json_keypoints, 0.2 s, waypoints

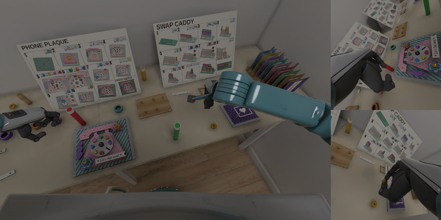R 455 -153 934, 0 -1 -100, 99 -15 0, 2, tips 18 34 106, 18 58 108, 7 45 63. L 342 392 924, 0 0 -100, -86 51 0, 13, tips 18 -27 106, 17 -67 108, 6 -43 74. Base. Head 0 57. Camera 126 -1 1388, 54 0 -84, 0 -100 0
{"right": {"points": [454.5, -152.5, 1053.5, 443.5, -151.8, 933.5, 465.5, -155.1, 933.5], "thumb": [17.6, 33.9, 106.0], "index": [18.5, 57.6, 107.6], "middle": [6.8, 44.6, 62.8]}, "left": {"points": [341.2, 391.9, 1044.4, 327.5, 400.3, 924.4, 356.2, 383.4, 924.5], "thumb": [17.5, -26.8, 106.0], "index": [17.4, -66.9, 107.8], "middle": [6.3, -43.4, 74.0]}, "base": [0.0, 0.0, 0.000], "head": [0.000, 0.999]}

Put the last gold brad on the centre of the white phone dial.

{"right": {"points": [453.7, -153.0, 1054.0, 443.4, -151.5, 934.0, 464.0, -154.9, 934.0], "thumb": [18.9, 45.5, 99.7], "index": [20.4, 45.5, 100.4]}, "left": {"points": [341.7, 392.3, 1044.2, 327.0, 400.4, 924.2, 355.9, 383.3, 924.2], "thumb": [17.5, -26.6, 106.0], "index": [17.4, -66.7, 107.8], "middle": [6.4, -43.4, 73.9]}, "base": [-20.1, 53.9, 0.000], "head": [-0.001, 0.993]}
